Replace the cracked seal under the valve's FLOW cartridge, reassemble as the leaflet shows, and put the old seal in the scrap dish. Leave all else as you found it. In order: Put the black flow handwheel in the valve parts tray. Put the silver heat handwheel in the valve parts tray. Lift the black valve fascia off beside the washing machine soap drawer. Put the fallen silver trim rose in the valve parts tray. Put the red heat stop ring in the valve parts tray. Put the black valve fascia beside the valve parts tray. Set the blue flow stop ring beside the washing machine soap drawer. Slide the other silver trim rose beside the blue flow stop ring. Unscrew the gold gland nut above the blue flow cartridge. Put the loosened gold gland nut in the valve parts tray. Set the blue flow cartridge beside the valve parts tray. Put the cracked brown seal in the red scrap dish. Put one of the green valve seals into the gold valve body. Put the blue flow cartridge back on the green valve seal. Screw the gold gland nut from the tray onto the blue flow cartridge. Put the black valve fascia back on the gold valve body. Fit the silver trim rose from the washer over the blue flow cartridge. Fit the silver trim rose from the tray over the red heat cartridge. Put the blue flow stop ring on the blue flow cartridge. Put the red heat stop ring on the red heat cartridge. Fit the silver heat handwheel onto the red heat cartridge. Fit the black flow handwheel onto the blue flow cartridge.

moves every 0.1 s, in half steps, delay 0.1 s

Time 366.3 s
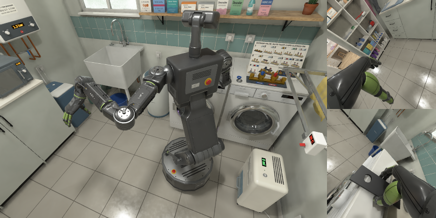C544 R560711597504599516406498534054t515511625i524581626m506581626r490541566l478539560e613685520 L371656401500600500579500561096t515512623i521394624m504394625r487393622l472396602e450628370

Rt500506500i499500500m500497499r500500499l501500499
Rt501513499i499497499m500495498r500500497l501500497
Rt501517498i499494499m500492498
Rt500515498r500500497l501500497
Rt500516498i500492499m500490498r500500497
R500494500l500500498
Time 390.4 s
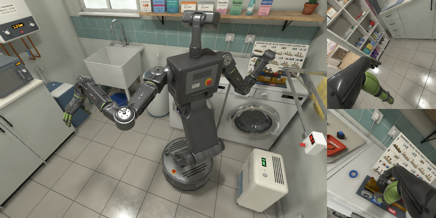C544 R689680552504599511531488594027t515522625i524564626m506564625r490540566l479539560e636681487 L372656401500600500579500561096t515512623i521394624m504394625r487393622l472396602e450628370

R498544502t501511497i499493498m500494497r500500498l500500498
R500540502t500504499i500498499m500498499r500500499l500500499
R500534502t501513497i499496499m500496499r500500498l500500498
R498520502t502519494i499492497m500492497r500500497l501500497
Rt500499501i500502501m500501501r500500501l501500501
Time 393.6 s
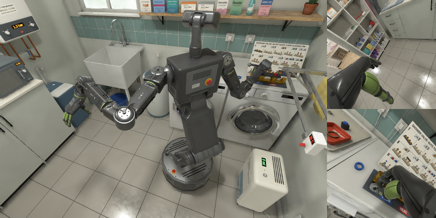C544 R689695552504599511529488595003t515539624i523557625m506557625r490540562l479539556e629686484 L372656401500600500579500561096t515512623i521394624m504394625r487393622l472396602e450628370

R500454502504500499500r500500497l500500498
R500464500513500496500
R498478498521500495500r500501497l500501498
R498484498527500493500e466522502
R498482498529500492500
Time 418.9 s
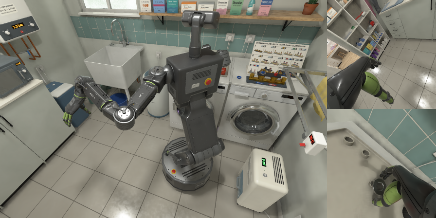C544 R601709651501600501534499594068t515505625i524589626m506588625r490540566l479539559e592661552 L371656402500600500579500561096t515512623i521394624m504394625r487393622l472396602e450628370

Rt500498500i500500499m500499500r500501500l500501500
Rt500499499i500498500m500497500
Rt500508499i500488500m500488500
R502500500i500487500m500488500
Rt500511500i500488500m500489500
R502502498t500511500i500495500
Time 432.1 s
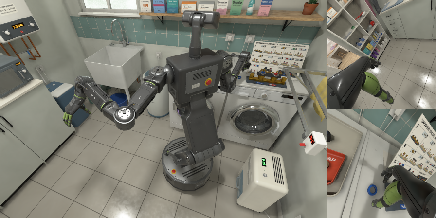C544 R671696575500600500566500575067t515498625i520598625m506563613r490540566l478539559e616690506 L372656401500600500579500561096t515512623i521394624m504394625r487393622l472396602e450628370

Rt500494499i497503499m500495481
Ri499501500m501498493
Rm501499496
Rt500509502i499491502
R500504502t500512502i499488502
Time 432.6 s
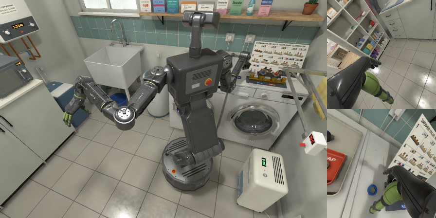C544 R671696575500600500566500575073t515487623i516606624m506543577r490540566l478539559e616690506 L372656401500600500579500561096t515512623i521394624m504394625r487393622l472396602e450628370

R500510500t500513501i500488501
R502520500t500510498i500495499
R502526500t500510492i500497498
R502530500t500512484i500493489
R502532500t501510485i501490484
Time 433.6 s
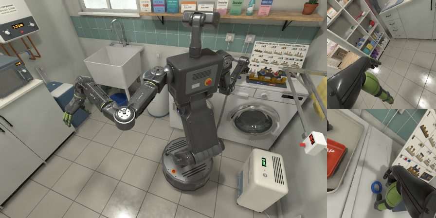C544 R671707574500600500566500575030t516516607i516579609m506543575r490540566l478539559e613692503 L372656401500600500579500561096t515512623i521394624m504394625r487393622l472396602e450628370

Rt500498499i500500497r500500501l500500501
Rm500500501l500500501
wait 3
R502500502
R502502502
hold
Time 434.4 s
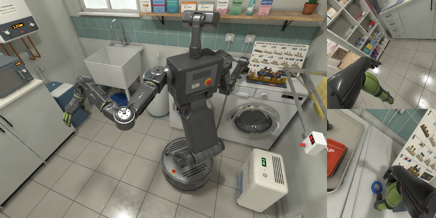C544 R672708574500600500566500575029t516516607i516578607m506543574r490540566l479539560e613692503 L372656401500600500579500561096t515512623i521394624m504394625r487393622l472396602e450628370

hold
hold
R500514502
R498530502
R498530502
R500520502
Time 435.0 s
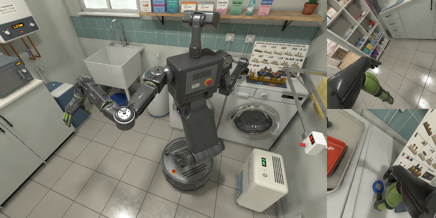C544 R671712574500600500566500575029t516516607i516578607m506543574r490540566l479539560e611693501 L372656401500600500579500561096t515512623i521394624m504394625r487393622l472396602e450628370

R500514502
R500510502
hold
hold
Rt501511500i501489501
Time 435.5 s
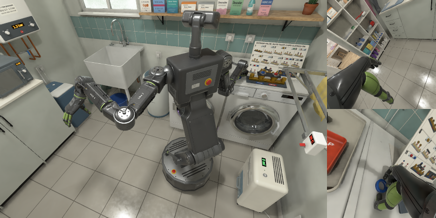C544 R672714574500600500566500575029t516516607i516578607m506543574r490540566l479539560e611693501 L372656401500600500579500561096t515512623i521394624m504394625r487393622l472396602e450628370

Rt500502500i500498500r500500499
Rt500503499i500498499m500500497r500500497l500500497
R500502502t500501499i500499499
Rt500503499m500500497r500500497
Rm500500497r500500497l501501498
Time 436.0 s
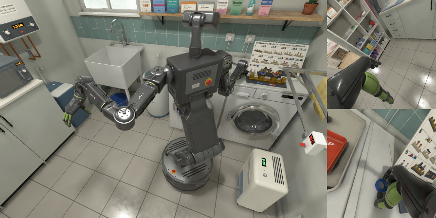C544 R672715574500600500566500575022t516521606i517573607m506544571r491540564l479539557e611693501 L372656401500600500579500561096t515512623i521394624m504394625r487393622l472396602e450628370

Ri500497500m500500497l501501498
Ri500498500m500500497r499501498l500501498
Rm500500499
R500496502t501502500
R500484502i500498500
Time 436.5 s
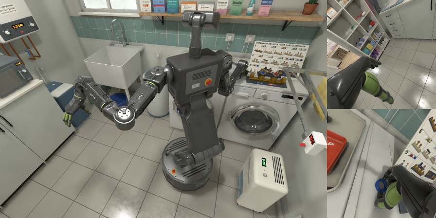C544 R672715574500600500566500575021t516522606i517573607m507544567r490541560l479540555e611693501 L372656401500600500579500561096t515512623i521394624m504394625r487393622l472396602e450628370

R502470502
R502458502
R500444502
R502426502
R506414501
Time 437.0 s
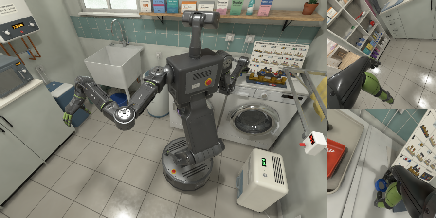C544 R671705574500600500566500575021t517522606i517573607m506544568r490541560l478541554e613692503 L372656401500600500579500561096t515512623i521394624m504394625r487393622l472396602e450628370

R513412496
R528418489
R547428482498498500500
R562446473
R575464467500498500500
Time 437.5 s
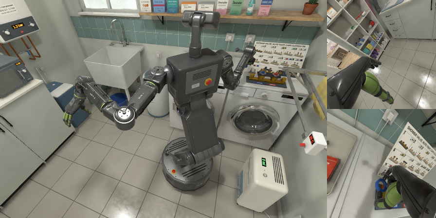C544 R677683572501600500566500575021t517522606i517573607m506544568r490541560l478541554e625684510 L372656401500600500579500561096t515512623i521394624m504394625r487393622l472396602e450628370

R581480464500496500500
R583490464
R581498464498498500500
R577504463498496500500
R564510470t499503500i500497499
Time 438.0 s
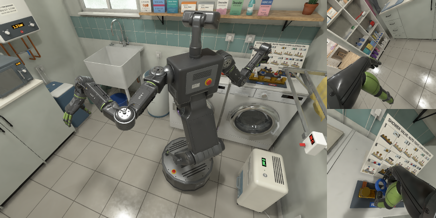C544 R699677562500600499564501577021t517522606i517573607m506544568r490541560l478541554e637675509 L372656401500600500579500561096t515512623i521394624m504394625r487393622l472396602e450628370

R543516481i501496499
R521516493500500498500m500500499r500501499
R506508499i500497499
Rt501502499
Rm500500501
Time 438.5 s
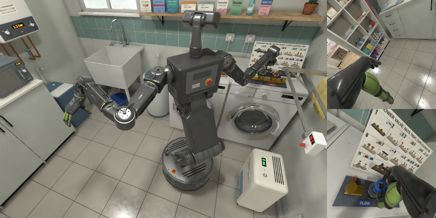C544 R710680557500600500563500578021t516522607i517572607m507544567r490542560l478541554e641672507 L372656401500600500579500561096t515512623i521394624m504394625r487393622l472396602e450628370

Rr500500501
hold
R498500500
R499510496502500502500
R501522494504500502500
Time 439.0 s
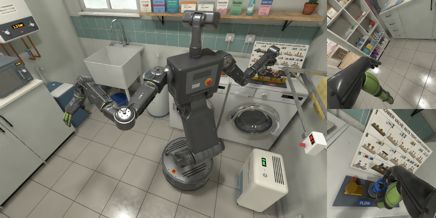C544 R710680557500600499563500578021t517522606i517572607m506544568r490542560l478541554e640673506 L372656401500600500579500561096t515512623i521394624m504394625r487393622l472396602e450628370

R500526496504500502500
R498524500
R498516502
hold
R500500502
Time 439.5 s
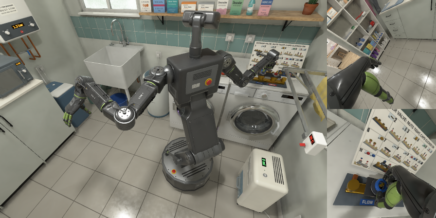C544 R710687555498600502563500578021t517522606i517572607m506544568r490542560l478541554e638675505 L372656401500600500579500561096t515512623i521394624m504394625r487393622l472396602e450628370

hold
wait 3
R500500502500500498500
R500502502
R498506502
R498510500
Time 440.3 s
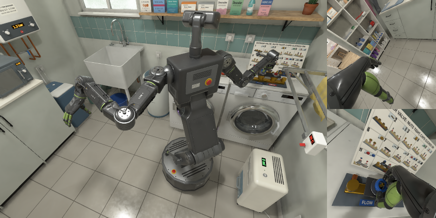C544 R710687556499600502563499578021t517522606i517572607m506544568r490542560l478541554e638676505 L372656401500600500579500561096t515512623i521394624m504394625r487393622l472396602e450628370

R498510500
R498510502
R498512502
R500496502
hold
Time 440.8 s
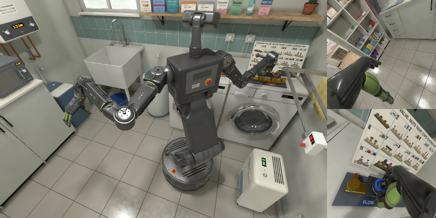C544 R710690556500600502563499578021t517522606i517572607m506544568r490542560l478541554e637677505 L372656401500600500579500561096t515512623i521394624m504394625r487393622l472396602e450628370

hold
hold
hold
hold
R500496502503500504500
R500496500507500511500
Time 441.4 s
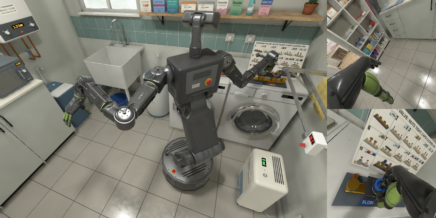C544 R710689556499600502563499578021t517522606i517572607m506544568r490542560l478541554e638676505 L372656401500600500579500561096t515512623i521394624m504394625r487393622l472396602e450628370

R500494500512500518500
R500494500515500524500
R502496500517500526500
R500500500517500524500
R500500502515500522500
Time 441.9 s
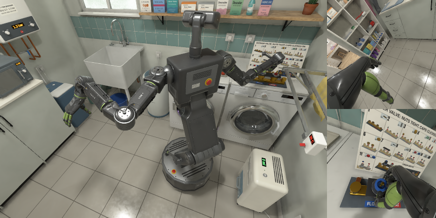C544 R710688556479597515563501578021t517522606i517572607m506544568r490542560l478541554e641672507 L372656401500600500579500561096t515512623i521394624m504394625r487393622l472396602e450628370

R498500502514500520500
R498498502508502513500
hold
hold
hold
hold
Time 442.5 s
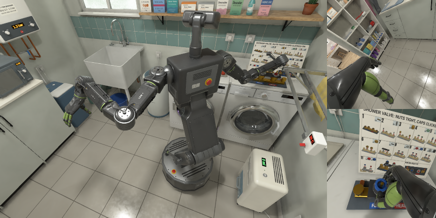C544 R709688556467592523563502578021t517522606i517572607m506544568r490542560l478541554e643670508 L372656401500600500579500561096t515512623i521394624m504394625r487393622l472396602e450628370

hold
R502500500500500498500
R504502500499500496500
R502504500
R500506502
R498506502
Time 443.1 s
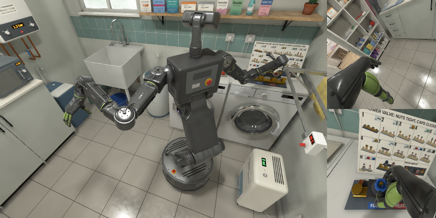C544 R710689556469592523563502578021t517522606i517572607m506544568r490542560l478541554e643670508 L372656401500600500579500561096t515512623i521394624m504394625r487393622l472396602e450628370

R498506502
R498506502
R498506502
R498506502
R498506500
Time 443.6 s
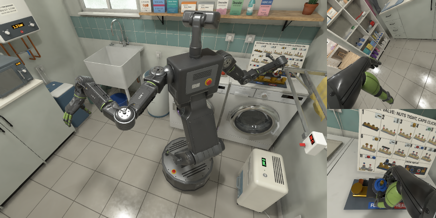C544 R710691556469592523563502578021t517522606i517572607m506544568r490542560l478541554e642670508 L372656401500600500579500561096t515512623i521394624m504394625r487393622l472396602e450628370

R498508500
R498498502
hold
hold
hold
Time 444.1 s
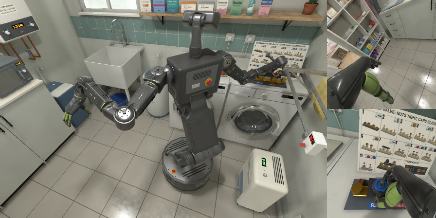C544 R710691556469592523563502578020t517522606i517571607m506544568r490542560l478541554e642671508 L372656401500600500579500561096t515512623i521394624m504394625r487393622l472396602e450628370

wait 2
R500498500i500499500
R500496500t500501500i500499500
Rt500498500i500502500
R500492502t499496500i500504500
R500474502t498495501i499505500
R496456503t499496500m500500502r500500501l500500501
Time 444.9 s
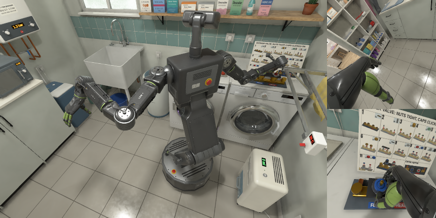C544 R710690556469592523563502578024t516520606i517574607m506544568r490542560l478541554e642670508 L372656401500600500579500561096t515512623i521394624m504394625r487393622l472396602e450628370

R487448508500498498500t500498500m500500504r500499503l500500502
R471448519500496498500m500500505r500498503l500500502
R443464535499492496500r500499503
R419484550497490494500m500500502r500500502l500500502
R406496557497490492500r500500502
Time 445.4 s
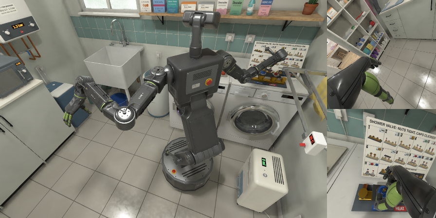C544 R703679560470593521560501580029t516516607i516577607m506543573r490540564l478540556e641670510 L372656401500600500579500561096t515512623i521394624m504394625r487393622l472396602e450628370

R404502556497490492500m500500501r500500502
R406508555497488494500
R406512555497488494500l501499501
R408514555499488494500
R408514555499490494500
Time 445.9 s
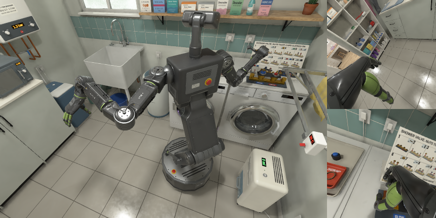C544 R676681576477596515551499586029t516516607i516577607m506543574r490540566l478540559e625682514 L372656401500600500579500561096t515512623i521394624m504394625r487393622l472396602e450628370

R406516557497490494500l500499501
R408516555497490494500
R408516555497488494500
R409516553497488494500
R409516553499490492500
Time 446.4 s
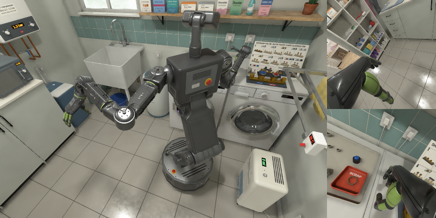C544 R653685589482598510543499590029t516516607i516577607m506543574r490540566l478539560e615686516 L372656401500600500579500561096t515512623i521394624m504394625r487393622l472396602e450628370

R408516555499490492500
R409516553497488494500
R411516553497490494500
R411516553497490492500
R406516555497488492500
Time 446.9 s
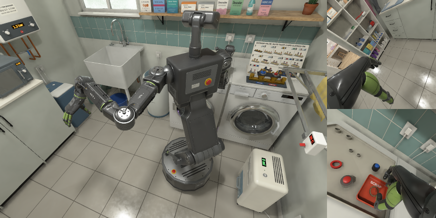C544 R628690603489599505534499594029t516516607i516577607m506543574r490540566l478539560e605688521 L372656401500600500579500561096t515512623i521394624m504394625r487393622l472396602e450628370

R409516553499490494500
R411516553499490494500
R409516553497490492500
R411520551497490492500
R420532546499490494500
